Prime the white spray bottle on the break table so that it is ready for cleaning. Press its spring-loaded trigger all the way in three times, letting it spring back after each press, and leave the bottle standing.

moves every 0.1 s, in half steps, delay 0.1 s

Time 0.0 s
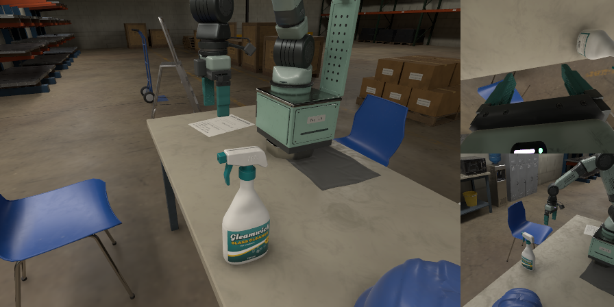C525 R491548416500600500539500408094e531442470

hold
R502502496498504497500
R505504492497508490500
R508506486493514483500
R510508482489522478500
R513508478487526475500
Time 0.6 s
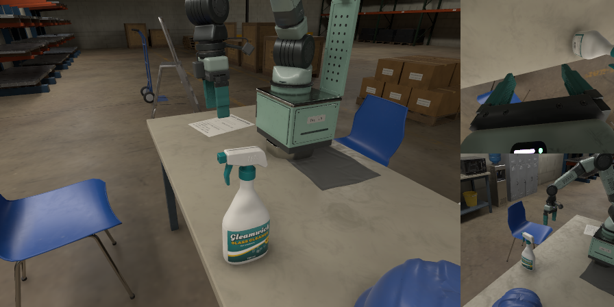C525 R492548414508600496531494405094e529443470

R513508478488526472500
R512508477488524472500
R511510475488524472500
R511510475488526472500
R511508475488526472500
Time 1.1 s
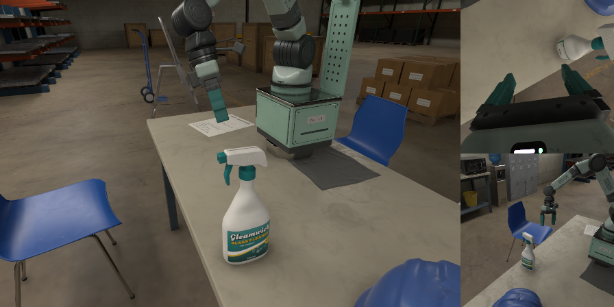C525 R496551408530594481505479402094e521447470

R511508475486524473500
R510510473486524473500
R508510474488526472500
R507508473488526472500
R507508473488526472500
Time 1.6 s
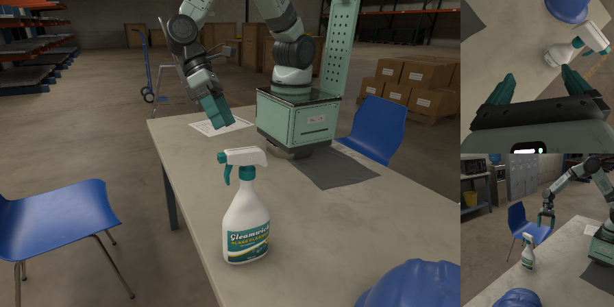C525 R498553401545581463476471407094e512452470

R507510473486524473500
R504510472486524473500
R503510470488526472500
R503510470488526472500
R502510471488526472500
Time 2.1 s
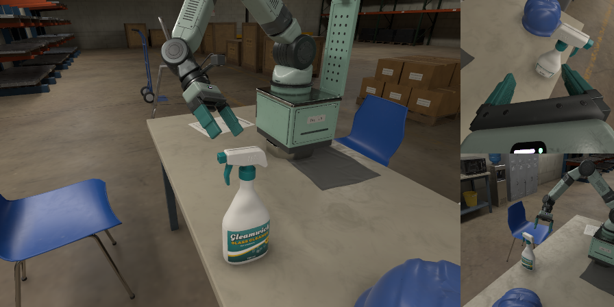C525 R500556393553564444449471419094e502458472

R502510471488526472500
R502510471488526472500
R500510472489526474500
R500510472489526474500
R501512469488526472500
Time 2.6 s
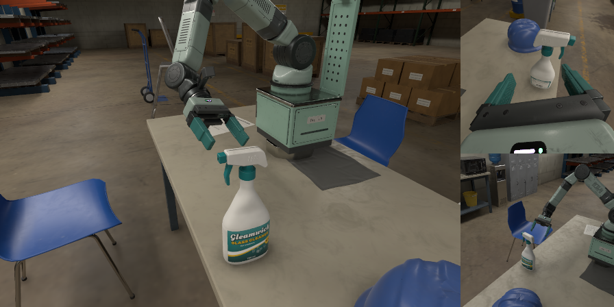C525 R500558386551544426425479437094e493467474

R499512470489526474500
R499512470489526474500
R499512470491526473500
R498512473492524475500
R497510479493520481500
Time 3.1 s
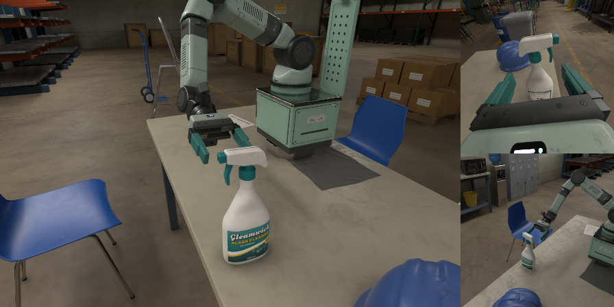C525 R500562378540526412410495457094e484478475

R497506488497512490500
R500502496498504497500
hold
hold
R501502497
R508506482
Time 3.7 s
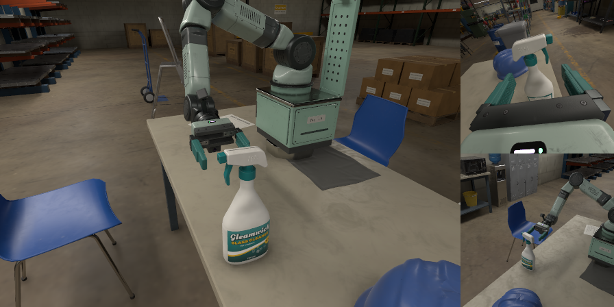C525 R499563376535521409407500464094e482483475

R517514462
R522518447500502500500
R525520441500502500490
R525516436
R523510437500500500479
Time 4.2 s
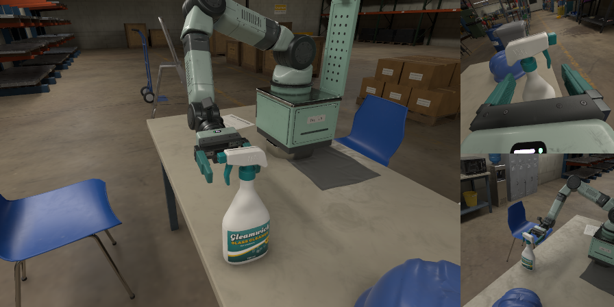C525 R504566366535521409407500465094e483488468

R517502455
R511496475
R503496489
hold
R500500500
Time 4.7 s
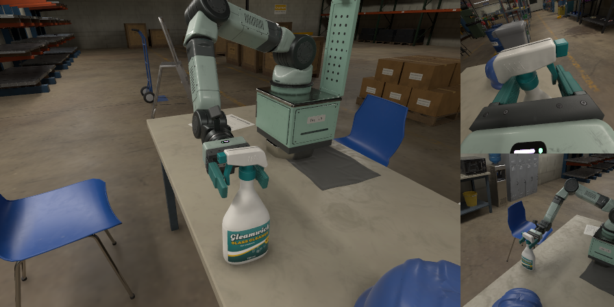C525 R507567356535521409407500464073e485491461

hold
R500500500500500500485
R500500500
R503500501500500500475
R504500502
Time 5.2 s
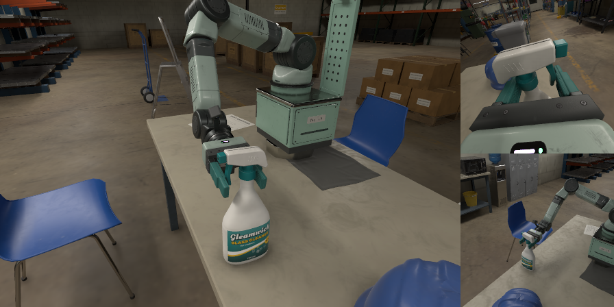C525 R508567355535521409407500464062e485491461

R506498503
R506500503
hold
hold
hold
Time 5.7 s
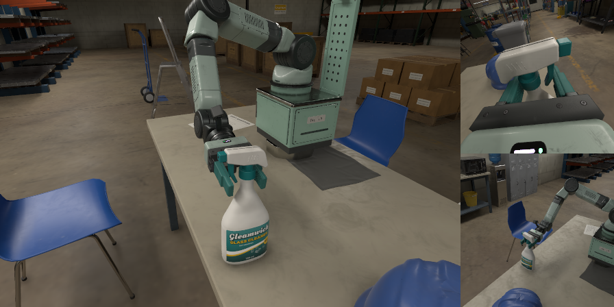C525 R509567356535521409407500465057e485491461

hold
R500500500500500500505
hold
R497500499500500500510
R495500499500500500509
R494500497500500500506
R494500497
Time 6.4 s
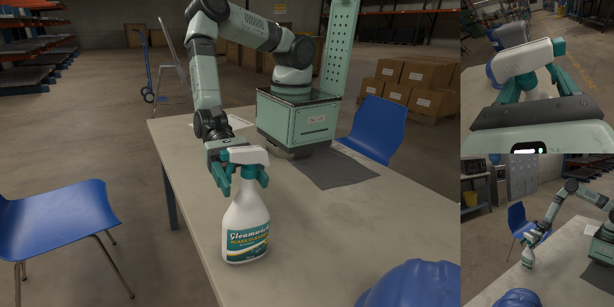C525 R508567356535521409407500464067e485491461

hold
hold
R503498501500500500484
hold
R503500501500500500472
